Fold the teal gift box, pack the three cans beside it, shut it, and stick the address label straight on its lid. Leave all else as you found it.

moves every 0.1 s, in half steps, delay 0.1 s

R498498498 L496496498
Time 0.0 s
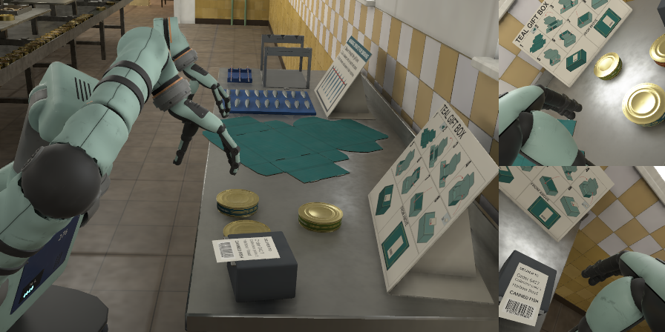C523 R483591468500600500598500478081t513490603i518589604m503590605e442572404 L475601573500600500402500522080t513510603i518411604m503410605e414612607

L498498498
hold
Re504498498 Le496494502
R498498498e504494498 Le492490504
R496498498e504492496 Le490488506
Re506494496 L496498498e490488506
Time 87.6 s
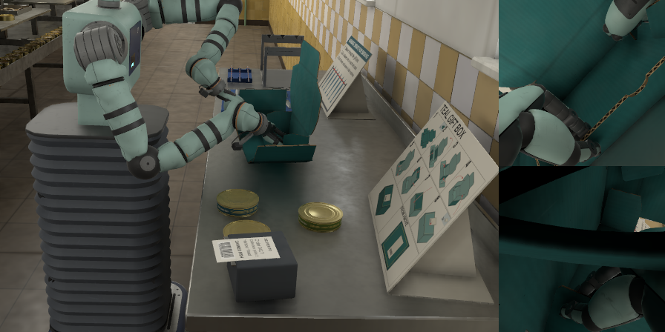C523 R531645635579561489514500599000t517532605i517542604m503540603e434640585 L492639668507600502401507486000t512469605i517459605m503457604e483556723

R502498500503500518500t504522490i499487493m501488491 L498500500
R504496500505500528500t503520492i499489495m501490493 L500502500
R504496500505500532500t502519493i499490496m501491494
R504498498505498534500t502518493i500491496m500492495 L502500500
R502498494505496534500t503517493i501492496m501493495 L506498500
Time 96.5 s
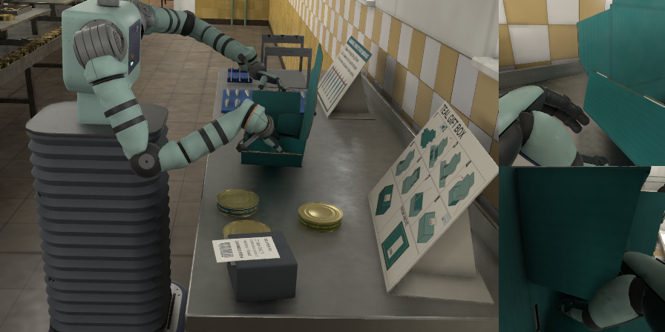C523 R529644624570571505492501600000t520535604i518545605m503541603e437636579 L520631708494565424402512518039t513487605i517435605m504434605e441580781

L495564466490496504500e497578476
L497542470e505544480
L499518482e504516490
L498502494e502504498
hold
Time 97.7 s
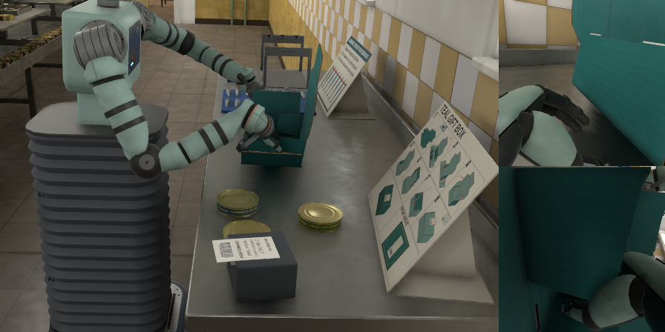C523 R528644624570571505492501600000t520535604i518545605m503541603e437637579 L520643702494560420402511515039t513487605i517435605m504434605e441597777

R498508500504502496500t496520491i498484493m501495498 L497492480506502498500t500501500i500499500m500499500
R498508500504502502500t497528484i498478489m501492496 L495484462512504492500t500503500i500498500m500498500
R498508500504500504500t497529483i497478488 L496474456519512483500i500497500m500497500
R498506500504500502500 L496466456525522475500m500498500
L498466460531536467500t500503500i500496500m500497500
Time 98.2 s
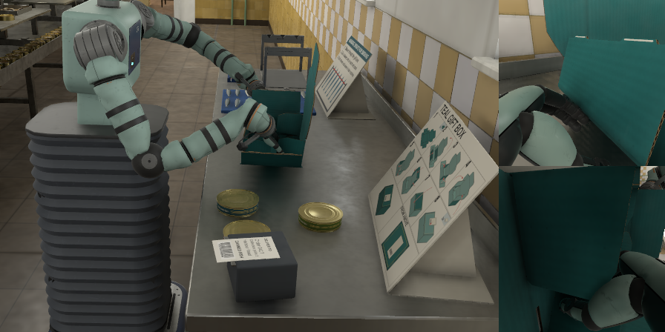C523 R528645624566575505492499600000t521535603i518544605m506540603e439636578 L519640694496569428405519524044t513489605i517432605m504432605e446590776

L501468464536546461500t500503500i501496500
R498506500502500498500 L505462466542554460500i501496500
L509456466546562462500e545474470
L513458464547568468500e556474456
L515464463547570474500e564474442
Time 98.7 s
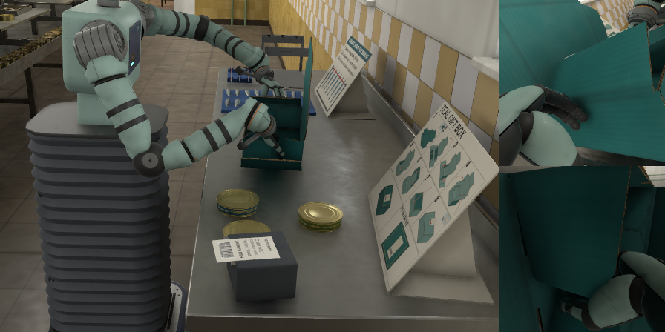C523 R528645624565576506493499600000t521536603i517544605m506538603e439635578 L521631687497592461440530574049t512492605i517431605m504429605e456582771

L510476458545570480500i501494501
L502490454541568486500
L502510456532560489500i501491500m500493501
L505530462524546491500t500499500i501491500
L503552470514526489500i500490500m500483503
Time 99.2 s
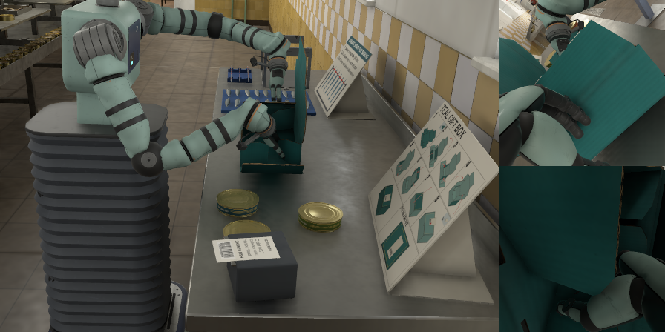C523 R528645623565576504494500600000t522530604i517541604m505534600e439635578 L523628681503600495499505600039t512492605i518435606m504444603e471577755

Rt496536481i499483490 L499566478507508486500t500497500i499496500m500487503
L497574482507500484500t500496500i499499499m499488502
L497578484509498484500t500496500m499486502e501532486
L495584482506500492500i499498499m499480503
R504500494500500500500 L504498496502500500500t500497500i500502500
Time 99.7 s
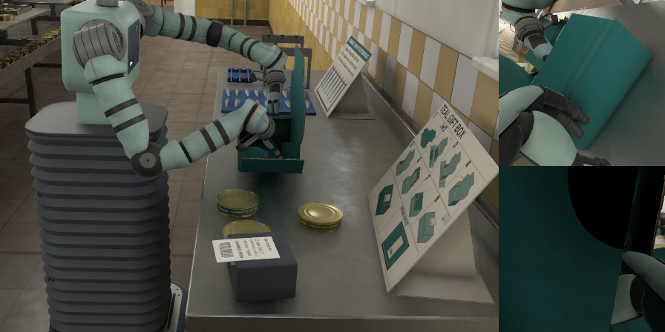C523 R528646623565575504494500600000t528532604i517539603m504533599e439636578 L524639679515599497507502600039t513488605i518434605m504439605e471584753

Rt493521487
Ri499488493
Lm500501500
L494496500m500502500
Rt493518489 Lm500504500
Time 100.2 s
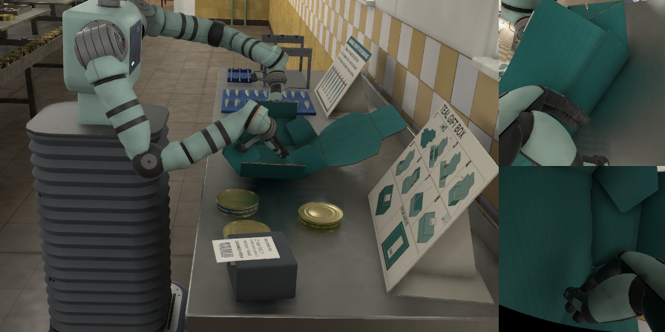C523 R529646622565576504494500600000t525545599i517535601m504533600e439636577 L525639678515599497507502600040t513486605i518436605m503429606e471584753

Rt492514492i499490495m500501501 Lm500504500
Rt492507498i500496497m500503503 Lm500504500
Rt490499502i499501499m499505504 Lm500503499
Rt489493504i499506502m499506504 Lm500503499
Rt493491504 Lt500501500i500499500m500501499
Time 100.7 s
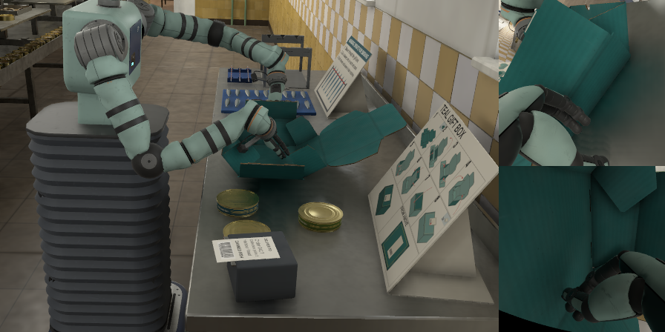C523 R529646622565576504494500600000t525544601i517536601m504537603e439636577 L525639678515599497507502600037t513485605i518436605m503435605e471583753

R498490500t493490503i499506502m500504501 L498492508m500499500
R498476500t493491503i499507503m500504501 L497484518
R498458500t494486503i499512503m500509501 L497466522t500501500
R498442500t493484503i499515503m500510501 L497446520
R498430500500504508500t495486502i499512502m500508500e538476491 L496430510500498502500t500503500i500497500m500498500
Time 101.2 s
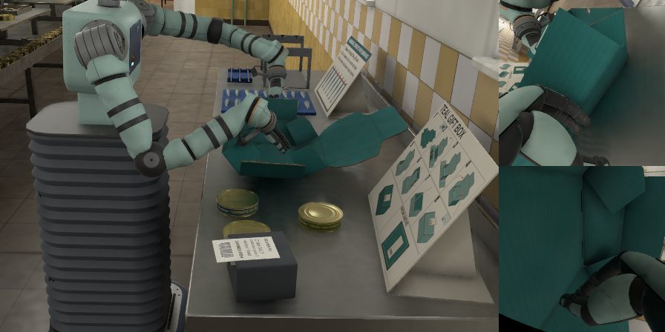C523 R529640622565576504494500600000t522534604i515545604m503546605e440634576 L525633682515599497507502600039t513486605i518435605m503435605e470581755

R500424500499510518500t495492501i500508501m500507500e552464492 L492424498500498506500t500501500i500499500m500499500
R503426486499510524500t496496500i500504500e561450478 L491424486502498510500t500505500i500495500m500495500
R505432464501508528500t496494500i501506500m500507500e557442464 L487428471502498512500t500501500i500499500m500498500
R508442444501506528500i502505500e548438456 L486434457501496514500t500505500i500495500m500495500
R511452428501502526500i502503500e536438453 L484440445503496514500t500503500i500499500m500497500
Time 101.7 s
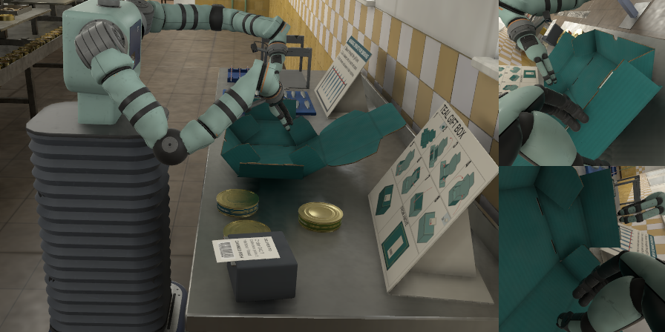C523 R529621617549587499502500600023t515522605i515557605m503556605e454623570 L522614679508600498504501600045t512490605i518431605m503431605e471570755

R511456422501500524500e530438453 L488454436502496512500t500506500i500495500m500495500
R509458420499500524500t499500500e526438455 L495472428500498508500t500505500i500495500m500495500
R506470442499500516500i501499500 L500484444
R503486476500500506500 L499492476500500500500
R498494498500500502500
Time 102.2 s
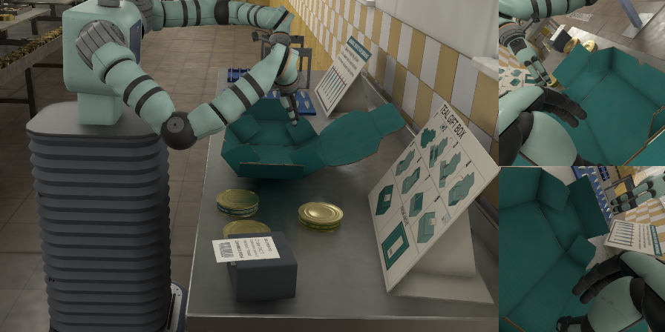C523 R531612599532595500502499600027t513520605i517559605m503559605e461608558 L521605663500600500502500600058t512496605i518425605m503425605e478563743

hold
R498496504
hold
hold
L498498502
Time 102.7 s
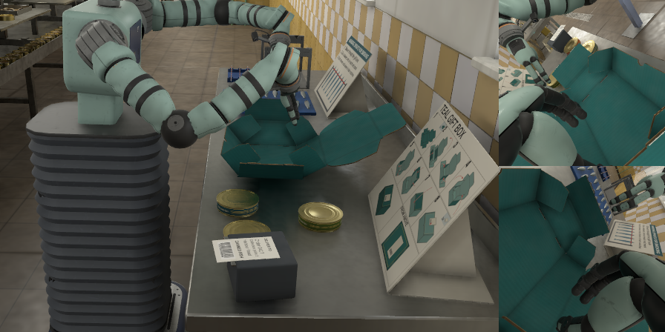C523 R531612599531595500502500600027t513520605i518558605m503559605e461607557 L520605663500600500502500600059t512497605i518425605m503424605e478563743

hold
hold
R500498500 L498498496t500501500i500499500
R512506492 L502506456t500504500i500496500m500496500
R527516485 L505516414t500503500i500497500m500497500
R533520479 L508526398t500506500i500494500m500494500
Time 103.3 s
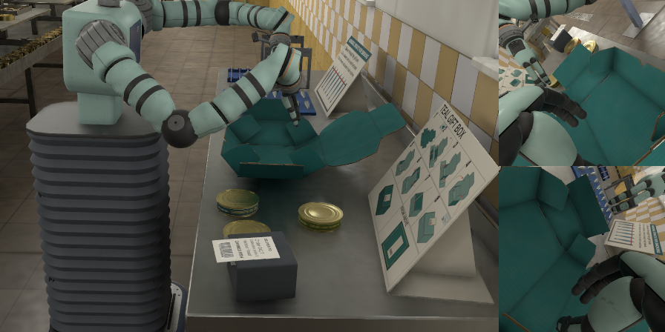C523 R533613598531595500502500600027t513520605i518558605m503559605e461607558 L521606659500600500502500600061t512498605i518423605m503423605e479564740

R531522479498502500500 L508536400t500503500i500497500m500497500e520518407
R521528487 L501554414t500504500i500496500m500496500e511528418
R506534496t499501500m500499500 L497572430498502498500e505544426
R500538502 L496586450
R502536502t500503500i500498500m500497500 L497596464
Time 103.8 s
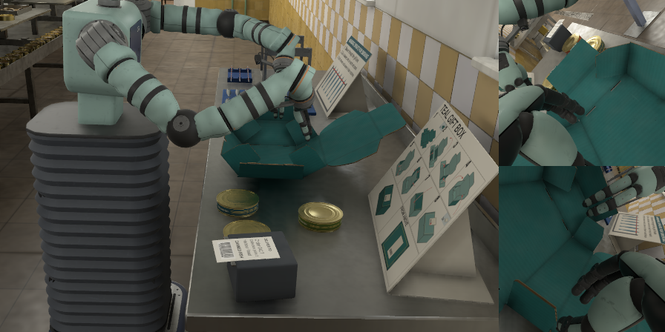C523 R540622594531595499503500600026t513520605i518558605m503559605e463608561 L522620634499600500503500600074t512504605i518417605m503417605e483571717

R500532502t500504499m500499500 L497602478
R498528502t501509498i500495499m500498499 L496602490
R498526504t500503500i500497500m500497500 L496588498
R498524504t500503500i500498500m500498500 L496568502
R498514504t499498501i500500501 L496536504
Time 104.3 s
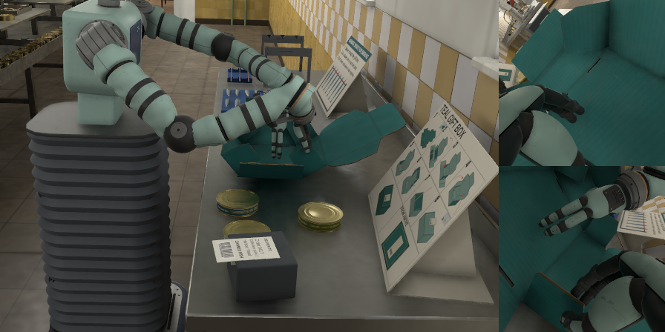C523 R541631594531595499503500600016t513527604i518554605m503556605e461612564 L522647628499600500503500600075t512505605i518416605m503417605e480588706

Rt500502500i500499500m500499500 L496514504
Rt500499500 Lt501500500
Rt500502500i500497500m500498500 Lt502500500m501499502
Rt500504500i500496500m500495500 Lm502499502
Ri500495500 Lt502499500i499500500
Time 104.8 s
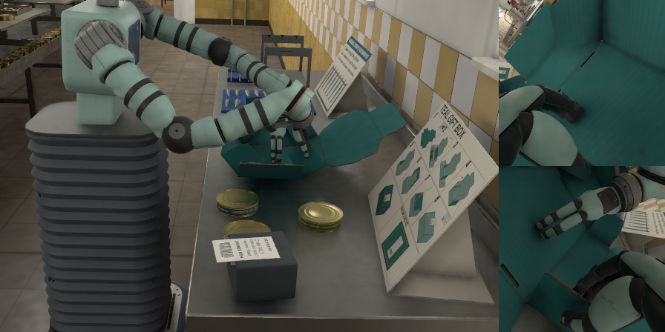C523 R540633594531595499503500600014t513527604i518553605m503554605e461613564 L522650628500600499503501600076t512506604i518417605m503417604e479590705

Rt500504500i500495500m500495500
Rt500504500i500495500m500495500 Lt502499500
Rt500504500i500495500m500495500
Rt500504500i500495500m500495500 Lm501498502
Rt500502499i500498499m500499499 Li501500500
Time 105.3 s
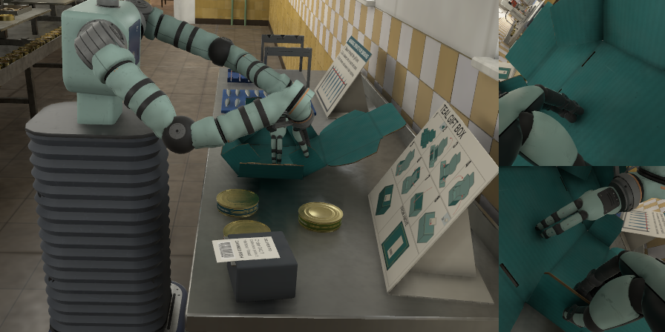C523 R540633594531595499503500600002t513532605i518546606m503546605e461613564 L522650628500600498503502600076t512506604i517417605m503417605e479590705

Rt501508496i499495497m500499498 Lt502498501
Rt501514494i499493496m500497498
Rt501515494i499492496m500496498
Rt501513495
hold
hold
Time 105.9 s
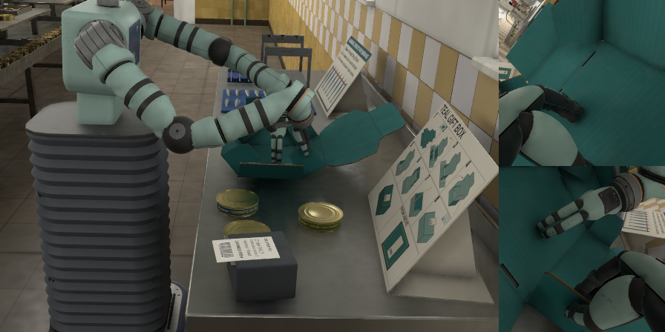C523 R540634594531595499503500600000t513534604i517545605m503545605e461613564 L522650628500600498503502600076t513505605i518417605m504417605e479590705

hold
Lm500498502
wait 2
R482498503500500502500 Lt502499500
R464502505
R454510502502500504500e470524489 Lm500497501
R452516500502500506500e468524491
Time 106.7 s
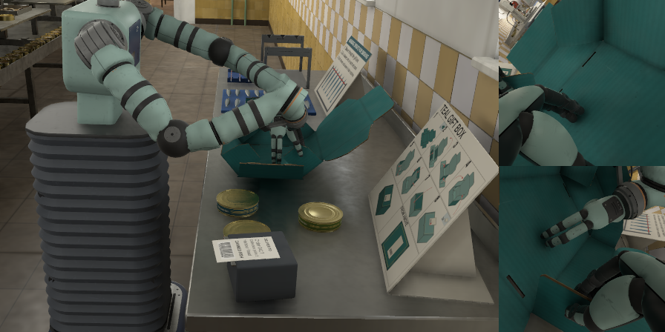C523 R537634595531595499503501600000t512534604i517545605m503545604e458615563 L522650628500600498503502600075t513505604i518417605m504416606e479590706

R456526500500500508500e468522491
R462534501500500508500e472522493
R470538499e474522497
R478536499500500504500e478518501 Lt503502500i500497500m500495500
R488528498500500504500e488512506 L498512502t503504499i500496499m500493500
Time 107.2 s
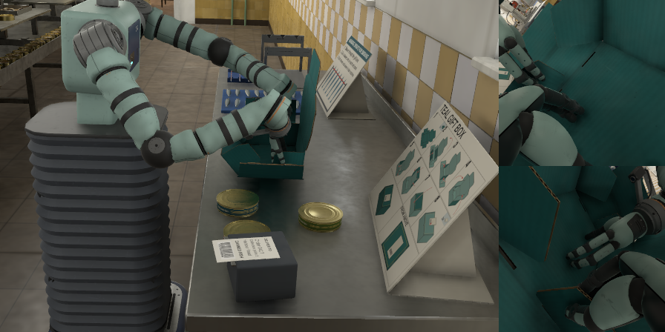C523 R524641595526597499503500600000t512534604i517544605m503545604e449621560 L522650628501600498503502600075t512505604i518416605m503416606e479590705

R498518498 L498506502t503505499m501492500
L498482500m501492500
L496454500504496500500t500495501i500504500m501500500e513462517
L484428507504472500500t498488501i500510501m500512500
L465420521502448500500t498485501i500514501
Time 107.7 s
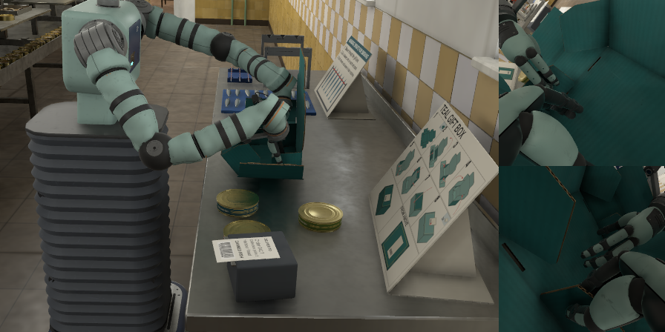C523 R524643595525597499503500600000t511534603i517544605m503545604e447623561 L522644629501600500498500600079t515506604i518416605m504412606e480587707

L451434526500434502500t498488500i500513500m499511500
L445454528500428502500t499489500i500511500m500511500
L441472526500428502500t500494500i500510500m500511500
L439486522500428504500t500495500i500505500m500511500
L443490522498426502500t500496500i500504500m500505500
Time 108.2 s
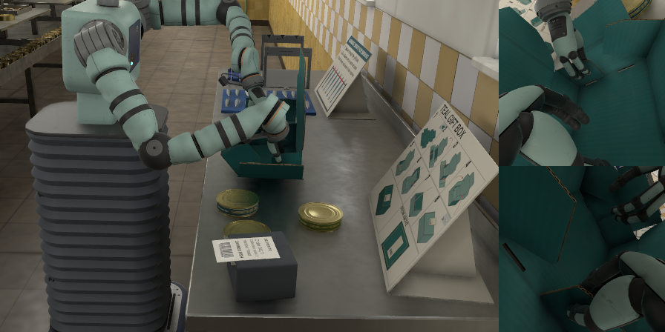C523 R524643595525597499503500600000t511534603i517544605m503545604e447623561 L508631636500600501439500579043t513489605i518435606m504431606e483561722

Rt504512496 L445492522500426500500m500504500
L443492522502426500500t500501500
L443496522502428500500t500496499i500504499m500504499
L447508520502436500500t500498500i499500500m500501500
L455524516502448500500i500499500
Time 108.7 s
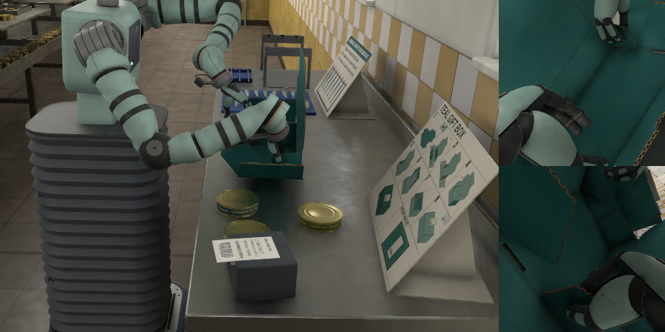C523 R524643595525597499503500600000t512534604i517544605m503545604e447623561 L493630642500600499402501522034t513485604i518439605m504438605e483556716

L472542511502470502500m500499500
L486552505502488502500
L494536504
L496512502
hold
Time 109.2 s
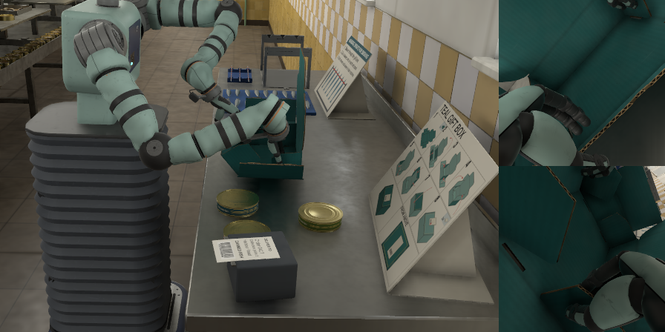C523 R524643595525597499503500600000t512534604i517544605m503545604e448623561 L487640644500600500400500503034t513484605i518437605m504437605e483561708

hold
L516496503
L532494503
L536490501
L534484501
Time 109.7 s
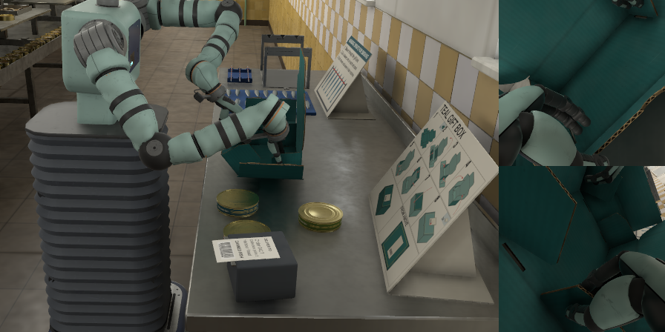C523 R524643595525597499503500600000t512534604i517544605m503545604e448623561 L492639645500600500400500503035t512485605i518437605m504437605e483561710

Rt505513495 L534482501
L534486499
L528490499
R498510500500500500500 L524494499t501497499e500496502
R496510500499500486500 L516496499
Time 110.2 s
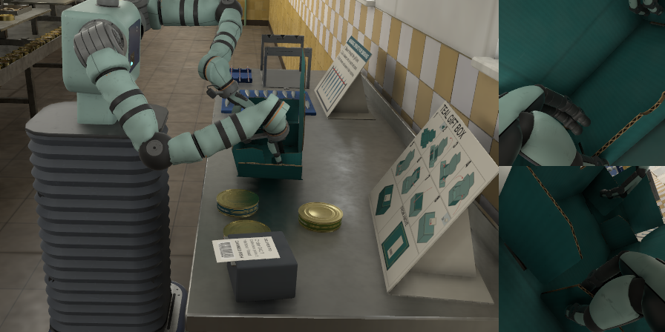C523 R524643595525597499503500600000t512534604i517544605m503545604e448623561 L500636645500600500400500503037t512487605i518437605m504437605e483560712

R494510502499500472500 L508498500t502495499
R494510502499500468500
R494512502499500466500
R494510502497500464500 Lt502495500
R496510502497500464500
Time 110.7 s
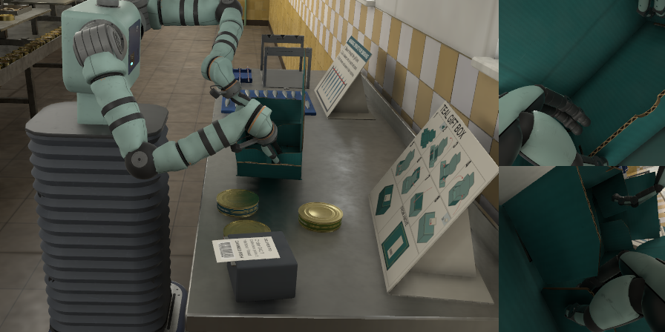C523 R523643596551586499503500600000t513534604i517544605m503545605e438630563 L502636644500600500400500503035t512485604i518437605m504437605e483559712

R496510502499500464500e452536538
R496508502499500464500e452534540
R496508502497500466500e454528538
R496508502497500468500
R498508500499500478500
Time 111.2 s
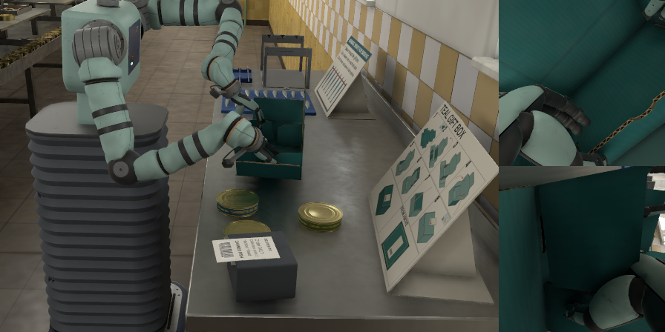C523 R523643596576565498503500600000t514534604i517545605m503545605e426639572 L502636645500600500400500503033t513483604i518437605m504437605e483559712

Rt501513495i500491497 L500498500t501499500
hold
hold
Lt501500500
hold
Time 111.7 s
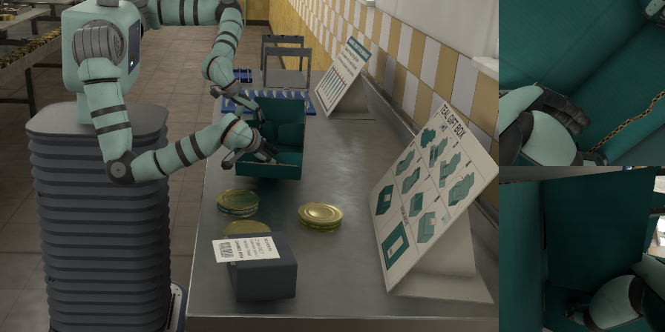C523 R523643596577563498503500600000t514534604i518544605m503545605e424639573 L502636645500600500400500503033t513483604i518437605m504437605e483559712

R498510502 L498498502500502500500t499500500i500502500m500502500
L496498504500504500500t499495500i500503500
L494498504500506500500t500491498i499506499m500503499
L492500506500506500500t501486497i499509498m500505499
R498510502500502498500 L494500506500504500500t500490498i500506499m500503499
R500508504500506512500 L496498506500506500500t500491498i500504499m500503499
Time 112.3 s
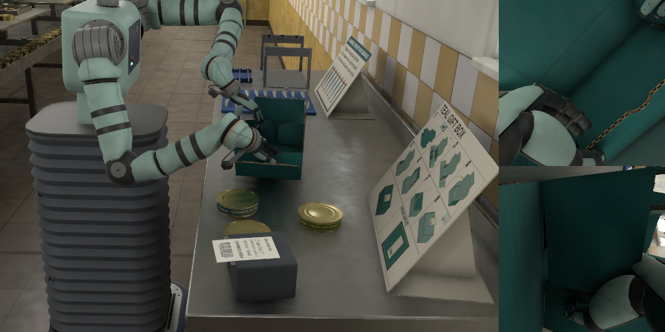C523 R523643596577563498503500600000t514534604i518544605m503545605e424639573 L501636645500600500400500507022t514477603i517443604m504440605e484560714

R502504504501510522500 L496498506500506500500t500496499i500501500m500501500
R504502502503512526500 L494498506500504500500t500495499i500501500m500501500
R504500502501510522500e526490499 L494498506500504500500t500496499i500501500
Lt501492498i500505499m500505500
L500500500t501493498i500505499
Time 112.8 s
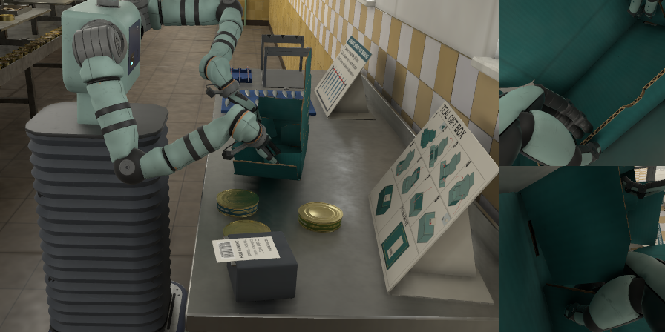C523 R523644596562578493511500599000t513534604i518544605m503544604e430637571 L500637647500600500401500511012t513470602i517447604m504443604e483560716

L500502498t501494498i500505499m500504499
L502502498t501494498i500504499m500503499
L506500500
R500504500500500502500 L508500500i500502500m500502500
L508500500t501494498i500502500
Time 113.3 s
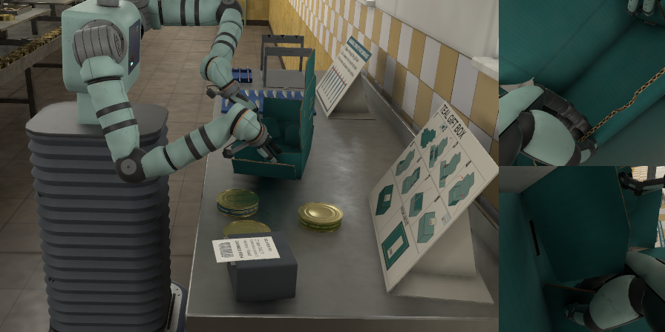C523 R523644596562578493512500599000t513534604i518545605m503544604e430637571 L501637647500600500401500512002t513466602i517453603m504449603e483560716

L508500500t501493498m500502500
L506500500i500502500
R498504500498500492500 L504500500t501492498i500503500m500502500
R496506502497500480500 Li500503499
R496506502497500470500 Lt501492497i500504499m500502500
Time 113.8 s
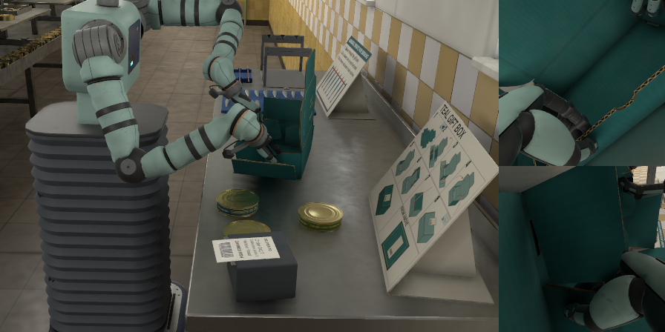C523 R523644596564577493512500599000t513534604i518545605m503545604e429637571 L502637646500600500401500511001t513465602i518453604m504451604e484561716

R496506502497500466500 Lt501491497
R498506500497500474500
Li499505499
Li499505498m500503499
Lt502491496
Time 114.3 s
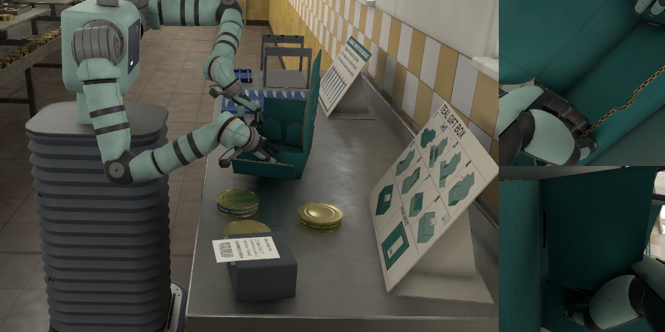C523 R524643596577563491512499599000t514534604i518544605m503545605e422640575 L502637646500600500401500511000t513465602i518454604m504451604e484561716

Lt502490496
R498510500500500500500e496504512 L502502500500506500500
R500508500505502516500e516496499 L506502500500518500500
R502504500511502528500e533488483 L506502500500518500500
R504500500513502535500
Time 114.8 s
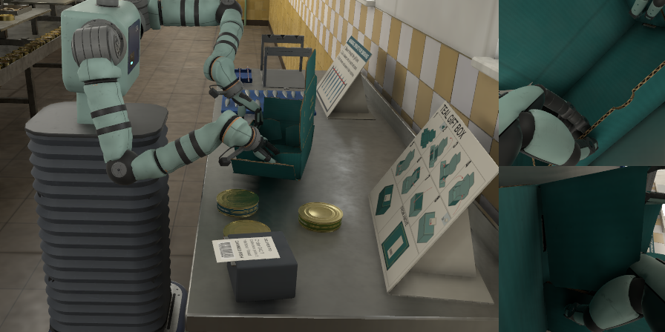C523 R523644596572569492512498599000t513534604i518544605m503545604e425640574 L503637646500600500402500518000t513465603i517454604m503452604e483561718

R506500500513502537500 L502502500502502500500
R506500498513502539500
R504500498512502541500
R504500498512502541500
R504500498511502532500 L502502500
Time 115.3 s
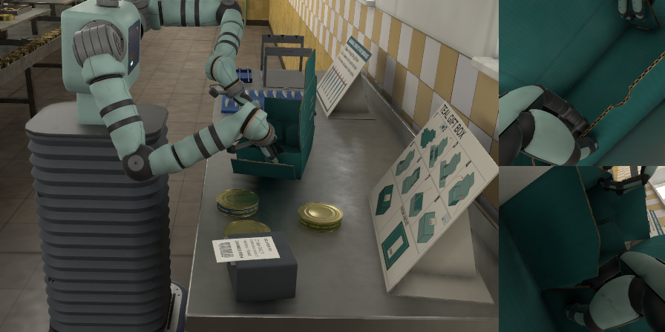C523 R523644596543590501516491598000t512534604i518545605m503545604e437632566 L503637646500600500402500521000t513465603i517454603m504453604e483561719

R502500498505500516500 L504502500
Re506498506 L508502500m500501500
L510504498
L508504498
L508504500
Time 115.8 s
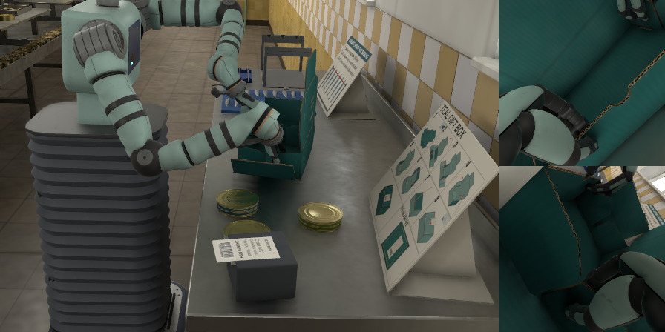C523 R524644596530595506518488598000t512534604i518545605m503545605e442629565 L505637646500600501402500521000t513465603i517454603m504453604e483561718

L508504500
L508502498
hold
Rt504513495
hold
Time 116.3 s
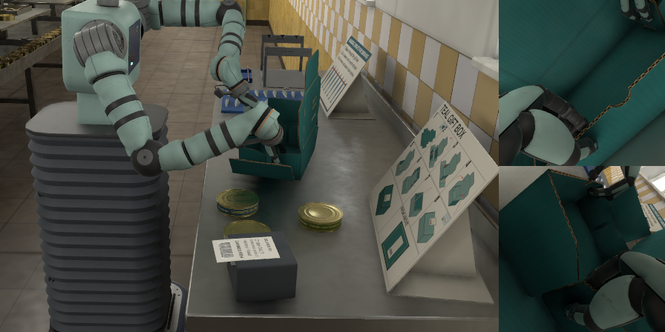C523 R524644596530595506518488598000t513534604i518545605m503545604e442629565 L507637645500600501402500521000t513465602i517454603m503453604e483562718

hold
R496504500506498488500
R494506496513498476500
R492506494511498470500
R494506496507498468500
R494506498501500468500
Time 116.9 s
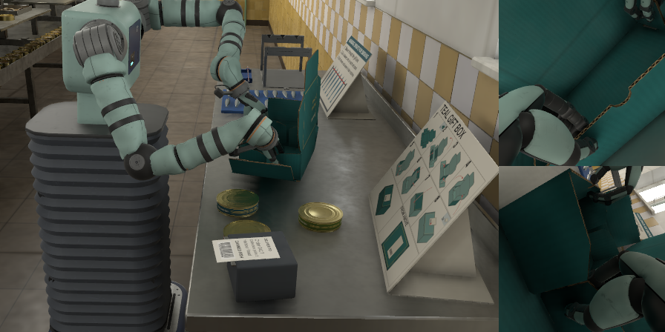C523 R523644595544589512514479597000t513535604i518545605m503545605e436633567 L507637645500600501402500521000t513465602i517454603m503453604e483562718

R494506500495500468500
R496506500491500468500t503511495i499489495e468524539
R496506500489502468500
R496506500491502468500
R498506500491500470500e467514521 Lt502492497i500503499m500501500
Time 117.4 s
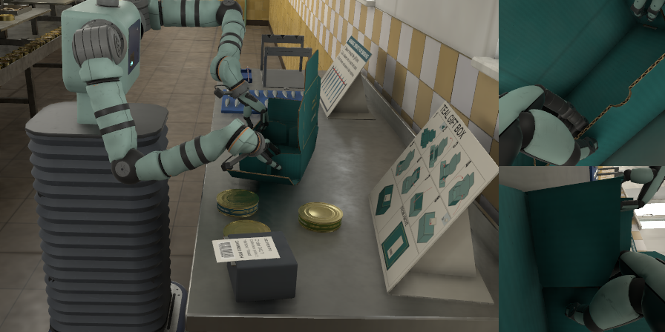C523 R523644595569572509508480598000t513535603i519545605m503546605e426640576 L507637645500600501402500521000t513465602i517454603m503453604e483562718

R498506500493500482500 L500500500t500497499i500501500m500501500
Rt501512496i498491497 Lt500501500i500499500m500499500
L498500502t500502500
L498498502t500502500i500499500m500498500
Lt500503500i500498500m500497500
